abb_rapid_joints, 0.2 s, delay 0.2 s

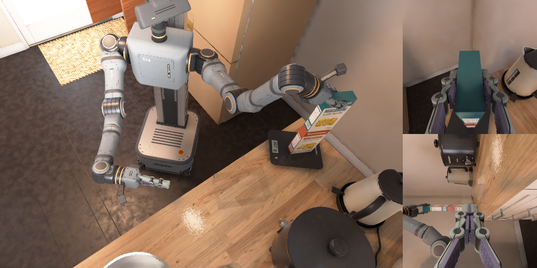R joints 65 -15 39 77 -80 15, 654 163 67, -1 100 -6, 0 -6 -100, 0. L joints 98 32 58 -68 -108 25, 382 671 353, -28 82 -50, 94 33 1, 35. Torso joints 513. Camera 988 291 988, -52 -3 -85, -16 98 6
T_ROB_R: MoveAbsJ [64.6,-15.4,39.5,77.1,-79.7,15.3], vmax, fine, tool0;
T_ROB_R: g_MoveTo 0.0;
T_ROB_L: MoveAbsJ [98.1,32.5,58.2,-67.6,-107.9,25.3], vmax, fine, tool0;
T_ROB_L: g_MoveTo 34.6;
Set_torso [513.4];

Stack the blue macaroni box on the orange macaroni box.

T_ROB_R: MoveAbsJ [64.6,-15.4,39.4,77.1,-79.7,15.2], vmax, fine, tool0;
T_ROB_L: MoveAbsJ [98.1,32.5,58.0,-67.5,-107.9,25.4], vmax, fine, tool0;
T_ROB_L: g_MoveTo 62.3;
